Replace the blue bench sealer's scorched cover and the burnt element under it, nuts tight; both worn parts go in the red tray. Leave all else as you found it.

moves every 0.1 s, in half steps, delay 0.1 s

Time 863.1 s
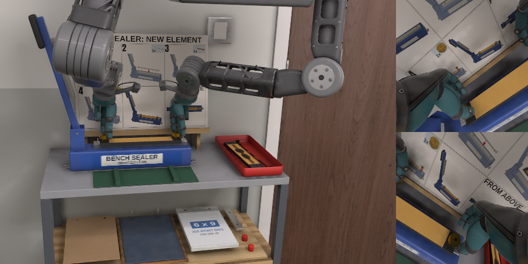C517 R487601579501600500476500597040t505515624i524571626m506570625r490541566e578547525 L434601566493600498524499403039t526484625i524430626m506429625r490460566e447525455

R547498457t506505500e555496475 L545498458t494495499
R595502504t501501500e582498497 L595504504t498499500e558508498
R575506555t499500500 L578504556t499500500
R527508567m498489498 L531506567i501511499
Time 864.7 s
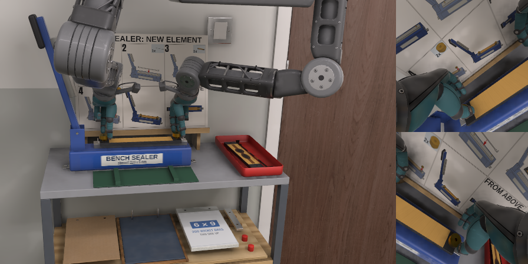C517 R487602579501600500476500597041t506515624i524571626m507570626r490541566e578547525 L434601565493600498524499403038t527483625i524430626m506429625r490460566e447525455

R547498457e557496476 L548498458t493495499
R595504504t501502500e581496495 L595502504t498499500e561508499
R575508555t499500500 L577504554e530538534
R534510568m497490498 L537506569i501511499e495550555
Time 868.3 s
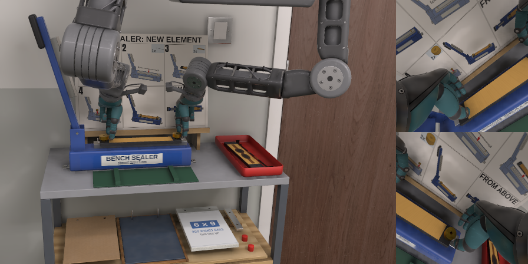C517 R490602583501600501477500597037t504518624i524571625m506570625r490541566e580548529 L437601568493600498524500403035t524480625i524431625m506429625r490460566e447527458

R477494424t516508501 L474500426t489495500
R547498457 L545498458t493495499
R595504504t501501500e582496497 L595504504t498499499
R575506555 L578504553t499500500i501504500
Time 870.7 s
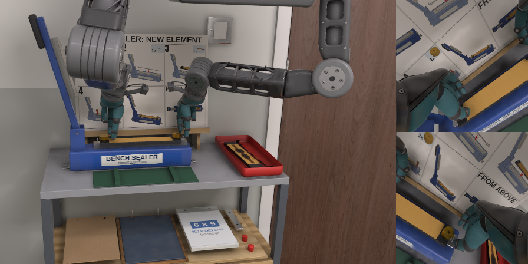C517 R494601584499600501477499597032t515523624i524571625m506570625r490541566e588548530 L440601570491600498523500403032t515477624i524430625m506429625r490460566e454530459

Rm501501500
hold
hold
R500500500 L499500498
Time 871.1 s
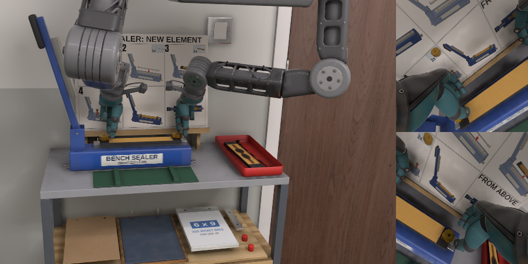C517 R494601583500600500477500597033t515523624i524571625m507571625r490541566e588548530 L441601569491600498523500403032t515477624i524429625m506429625r490460566e454530459

R498500501
hold
L498500501
hold
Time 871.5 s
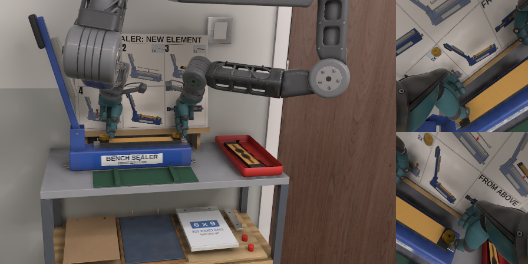C517 R494601583500600500477500597033t515523624i524571625m507571625r490541566e587548530 L441601569492600498523500403032t515477624i524429625m506429625r490460566e454530459

hold
R455498488 L453500489
R418498474 L418500474
R429498443 L430498442
R474498421t518501502e502496470 L471502420t488502501
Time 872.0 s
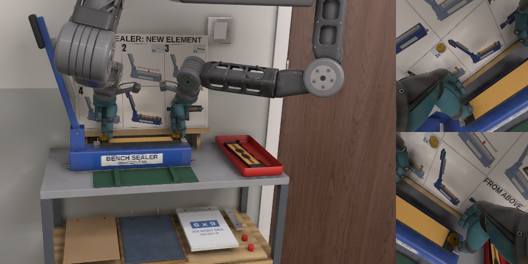C517 R487601581501600501477499597034t499521622i524571625m507571625r490541566e578548528 L435600567494600499524501403031t534476623i524429625m506429625r490460566e447525456

R542506443t517502501e556498477 L531510440t482502502
R590502502t504501500 L590506502t492500500e560508497
R574502562t499500500 L577502559t497499500i501505500e530538534
R545508589t497500500m493494498 L533508571i501509499
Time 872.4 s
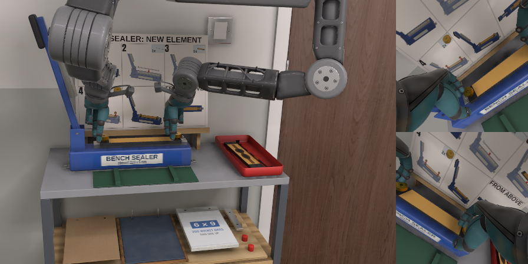C517 R490600573497600501475499597036t518523624i524570625m512577626r490541566e589547527 L438600560490599499524501403037t515478625i523425626m505427626r490460566e455525454

R466510546 L457506543i500503500
R403496497t499500500m499499500 L402496496
R432496446 L431498444
R472494422t518506502 L469500421t483499500
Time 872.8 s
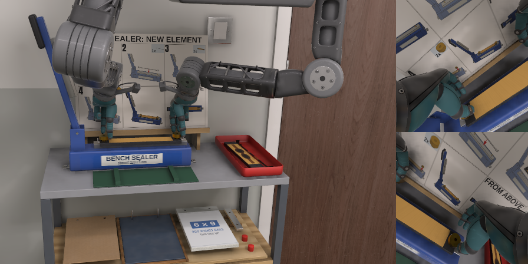C517 R487602580501600500476500597040t500515623i524570625m506570625r490541566e579548529 L435601567493600498524500403034t533479624i524430626m506429625r490460566e447525456

R517498448t510507500m501500500e532496476 L510496447t485496499
R551502493t502502500e544498497 L552500490t497499499i500499500
R539504531t499500500e527502513 L540504528
R529510546m497499500 L532508542t502500500i502500500
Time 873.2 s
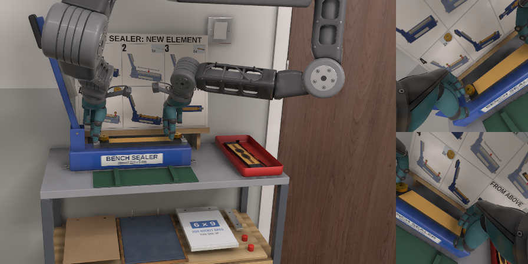C517 R486601571498600500475500597032t517524624i524570625m509571625r490541566e584547526 L432600557490599498524500403032t513477624i520430625m506429625r490460566e451522452

R528510544 L529510537
Rt499500500m496505502 Li503498500
Rm496508502 Li502500500
Rm496509502 Li501500500
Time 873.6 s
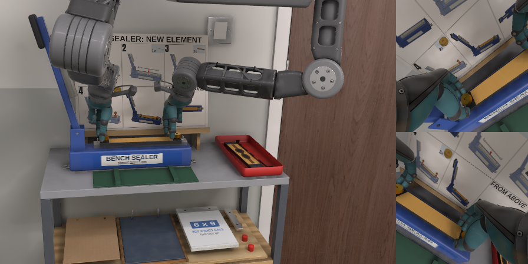C517 R485601574497600499475500597029t515523625i524570625m508564624r490541566e583548528 L435601562491600498524500403033t515477624i524429625m506429625r490460566e451525455

Rm495510502
Rm495512503
Rm495512503 L511502508
Rm495513503 L516502509
Rm495514503 L519504510
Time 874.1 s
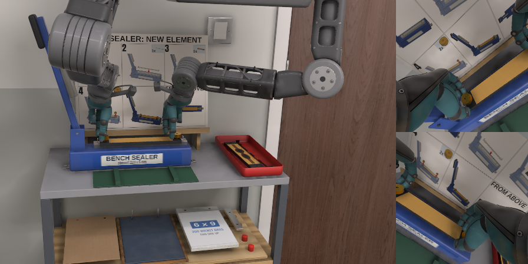C517 R485601573496600499475500597030t515523625i524570625m507565624r490541566e583548528 L435601562491600498523500403033t515477624i524429625m506429625r490460566e451525455

Rm494515503 L522504511
Rm494516503
Rm493517503
hold
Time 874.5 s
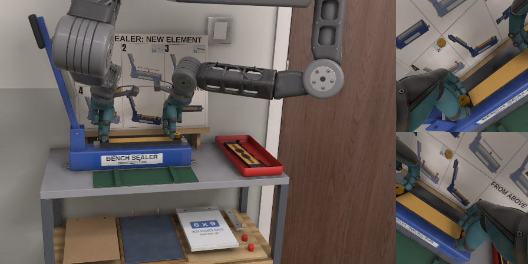C517 R485601573496600499475500597030t515523625i524570625m507567624r490541566e583548528 L437602563491600498523500403033t515477624i524429625m506429625r490460566e452526455

Rm493517504
Rm498506501
Rt500506500i500495500m505489499 Lt500496500i500506500m500505500
Rm506486498
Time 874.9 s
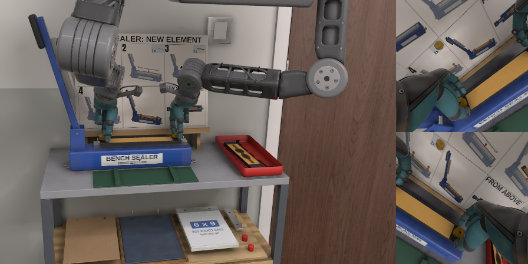C517 R489602577500600500477500597031t515526625i524568626m504576627r490541566e584548528 L438602563491600498523500403028t515475624i524432626m506432625r490460566e452526455

Ri500494500m504485498 Lt500496500i499506500m500505500
Rt500501500i500495500m501493499 Lt500496500i499505500m500505500
Rt499499500m500494500 L500500500m500501500
Rt500504499m500498499 Lt500497499i500502499m500503499
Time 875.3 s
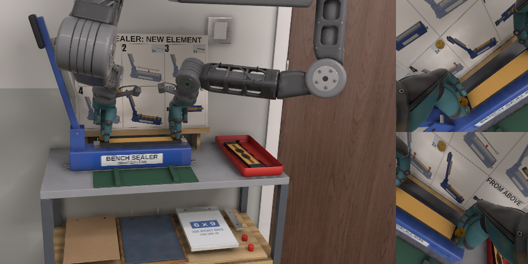C517 R489602577500600500477500597023t515527625i524564626m506566626r490541566e584548528 L438602564491600498523500403022t515473625i523438626m507434626r490460566e452526455

Rt501515496i499494498m500495498r500500498 Lt501487497i499505498m499507497r500500498
Rt502524492i498490496m500491496r500500497 Lt502478493i499509497m499511495r500500497
R500500500500502500500t502526490i498488495m499489495 L500500500500502500500t502476492i499510497m499513495
R500500500500508500500t502525491i498487496m499487495r500500497 L498500501500508500500t501483495i499507498m500512496r500500497
R500498500500516500500r500500497 L497500499500516500500t500484495r500500497
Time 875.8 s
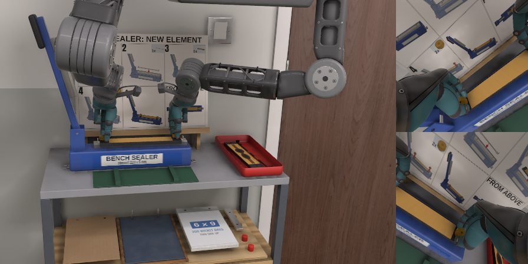C517 R489602577500600500478500598019t516530624i524563625m506566625r490541563e583548528 L438602563492600498522500402015t516469624i523443624m506435625r490460563e451526455

R500498500500524500500 L496500500500524500500t500482494m500513495
R500500500499530498500r500500497 L496500500500530500500t499479492i499506498m499514494r500500497
R500500500499534498500e469496489 L496500500500532500500t498477492
R502500499500534500500e473500505 L496502500498534501500t497478492r500499497
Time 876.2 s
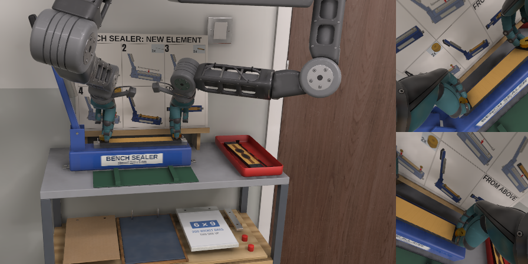C517 R489602577500600500495500600018t513530624i525561625m506566626r490541559e577547525 L438602563492600500505500400015t519469624i523442624m505436625r490460559e436522456

R504500498500534500500i497490496r500501498e478502514 L496502500501534502500t495479492i499507497
R504500498499530498500t507523492r500501498e480502518 L496500500501530502500
R504500498499524498500 L496500500500522500500t492481493i499506498m501512495r500499499
R504500498499514498500t509523492m500486494r500501499e490500510 L494502501500514500500
